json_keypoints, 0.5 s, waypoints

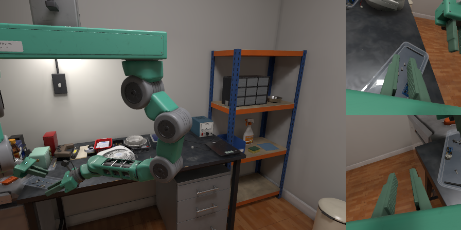R 223 171 49, 9 91 -41, 99 -10 0, 26. L 381 197 51, -21 -87 -44, -97 23 0, 17. Base. Camera -690 -82 623, 90 -35 -27, -36 -93 0
{"right": {"points": [211.9, 61.7, 97.8, 200.1, 173.2, 49.2, 245.7, 168.5, 49.1]}, "left": {"points": [406.0, 301.9, 103.7, 362.7, 201.5, 50.9, 398.7, 192.8, 50.9]}, "base": [0.0, 0.0, 0.000]}

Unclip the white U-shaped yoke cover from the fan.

{"right": {"points": [212.7, 61.5, 98.2, 200.7, 173.0, 49.8, 246.3, 168.4, 49.5]}, "left": {"points": [408.8, 303.1, 66.7, 363.4, 203.9, 13.3, 399.2, 194.5, 13.3]}}
